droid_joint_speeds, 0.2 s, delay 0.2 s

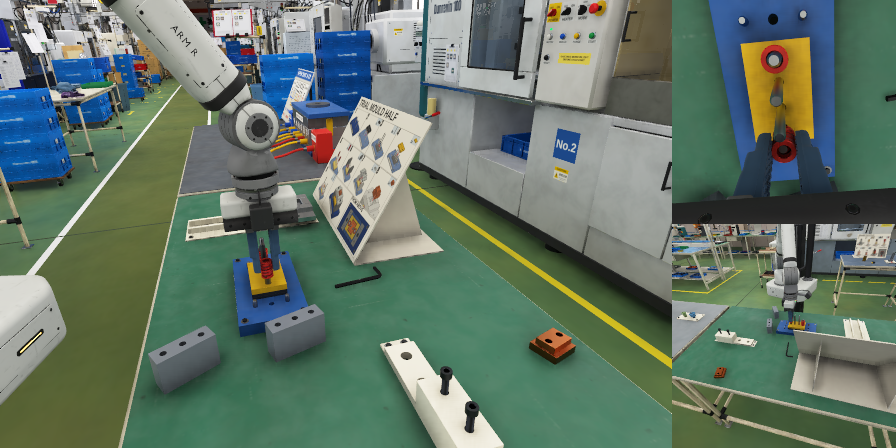R joints -35 31 114 0 35 -72, 457 276 78, 0 0 -100, 96 28 0, 19. Torso joints 512. Base. Camera 598 -315 405, -4 91 -40, 100 2 -4

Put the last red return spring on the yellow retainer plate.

[0.00, 0.05, 0.01, 0.00, -0.06, 0.00, 1.00, 0.000, 0.000, 0.000, 0.00]
